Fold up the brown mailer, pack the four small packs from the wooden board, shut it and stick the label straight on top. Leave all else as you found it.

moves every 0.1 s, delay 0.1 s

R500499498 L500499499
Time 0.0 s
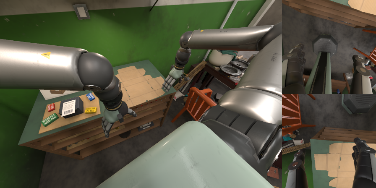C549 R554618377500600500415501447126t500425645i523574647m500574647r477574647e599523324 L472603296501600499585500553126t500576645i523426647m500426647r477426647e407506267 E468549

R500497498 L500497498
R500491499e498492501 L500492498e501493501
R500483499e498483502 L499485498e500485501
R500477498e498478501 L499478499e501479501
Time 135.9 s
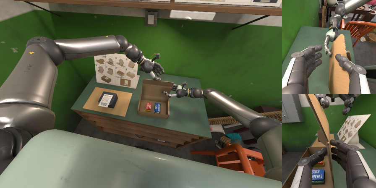C555 R539637357402508516516496599005t500489643i523510645m500511645r477512646e614589272 L526608362575564488484500401036t500527644i523473647m500473647r477473647e409546329 E511554

L495521473t500506501i500499500m500499500r500499500
Ri500491496m500490496r500488495 L496526478t500511501i500497500m500497500r500496500
L497527486t500509501i500501500m500501500r500501500
L498524493t500513501i500498500m500498500r500498500
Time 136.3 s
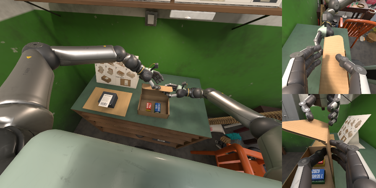C555 R539637357402508516516496599005t500488643i523509645m500511645r477512646e614589272 L525616352576564488484500401040t500528644i523471647m500470647r477470647e403549327 E511554

L499520497t500506501i500501500m500501500r500501500
L499517499t500498500i500502500m500502500
L499513502t500487498i500506499m500506499r500509499
L499513502t500477494i500510497m500511498r500513497
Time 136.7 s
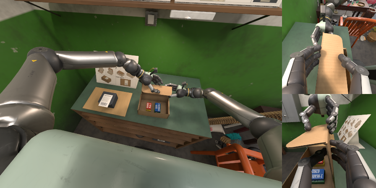C555 R539637357402509516516496599005t500488643i523509645m500511646r477512646e614589272 L525621352576564488484501401046t500534645i523472647m500470646r477467647e404554327 E511554

L499513502t500471490i500513496m500515496r500516496
L499509501t500479493i500509498m500514497r500514497
Lt500489496i500506499m500512498r500512498
Lt500499501i500501501m500508499r500508499
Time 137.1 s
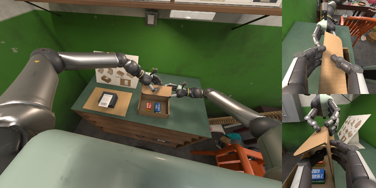C555 R539637357402508516516496599005t500488643i523509645m500511645r477512646e614589272 L525623354576564488484501401019t500512639i523484644m500476645r477474645e405555327 E511554

Lt500503503i500497502m500506500r500506500
Rt500520490i500493497m500491496r500488494 Lt500505503i500496502m500504500r500504500
R500502503t500517492i500495498m500493497r500490495 Lt500507503i500496501m500503500r500503500
R500499503t500514494i500496498m500494498r500491496 Lt500508503i500496501
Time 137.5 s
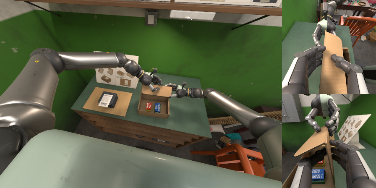C555 R539637357402508516516496599005t500488643i523509645m500510645r477512645e614589272 L525623354576564488484501401021t500514641i523482645m500476646r477475646e405555327 E511554

R501496502t500506498i500498499m500497499r500496499 Lt500512503i500493501m500499500r500500501
R503492501t500500499i500500499m500500499r500500501 Lt500513503i500491501m500496500r500497500
R508491499499500499500t500500499i500501500m500501500r500501500 Lt500513502m500496500r500497500
R514491496498500499500i500499500m500499500r500499500 Lt500510501m500497500
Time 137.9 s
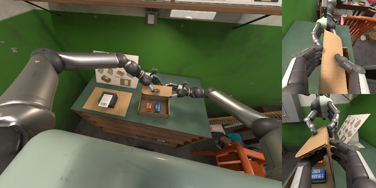C555 R540635356402510516516498599008t500486644i523510645m500511645r477513646e615588270 L525625353576564488484500401036t500526644i523474646m500472646r477472647e405555326 E511554

R521494492498500498500t500502499i500500501m500501500r500500499 Lt500508501
R526497490t500501500i500501500r500501500 Lm500500501
R530499492500500499500t500497500i500505500m500504500r500504499 Lm500501500
R533502493501499498500t500498500i500503500m500502500r500501499 Lt500501500r500501500
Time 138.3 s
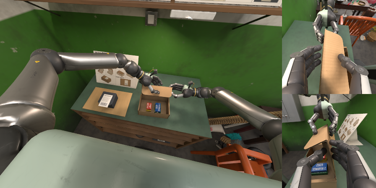C555 R549634353402512516516499599009t500486644i523510645m500512646r477515646e619585268 L525625352576564487484500401046t500534645i523472646m500471647r477471647e405555326 E511554

R529508497506497494500t500495500i500506500m500504500r500504499 Lt500499500
R523514501512494488500t500497501i500503501m500502501r500501501 Lt500498500
R517520503517490483500t500494501i500506501m500506501r500505501 Lt500497500
R515523505520489480500t500497501i500503501m500503501r500502501 L499501500t500496500
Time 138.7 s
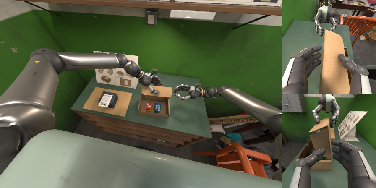C555 R562639353403523512509485598017t500482644i523516646m500516646r477517646e620579271 L524625352576564487483500401045t500535645i523472646m500472647r477472647e404555326 E511554

R513524506521489479500t500494500i500506500m500506500r500505500 Lt500496500
R512525505521489479500t500498500i500502500m500501500r500501500 Lt500496499
R505525507523488483500t500496500i500504500m500504500r500504500 Lt500496499
R494524510524487487500t500498500i500502500m500502500r500501500 Lt500496499
